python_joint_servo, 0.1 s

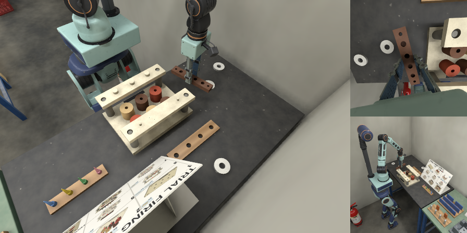R joints -53 28 -33 118 24 39 -5, 412 184 95, 1 1 -100, 17 -98 -1, 33. Torso joints 405. Base. Camera 751 -252 628, -38 39 -84, 69 73 3
arm.servo_j([-0.927, 0.496, -0.570, 2.060, 0.423, 0.686, -0.092])
arm.gripper.move(0.033)
torso.move(0.405)
base.move(0.000, 0.000, 0.000)

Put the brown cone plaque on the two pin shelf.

arm.servo_j([-0.925, 0.427, -0.573, 2.034, 0.331, 0.764, -0.178])
arm.gripper.move(0.000)
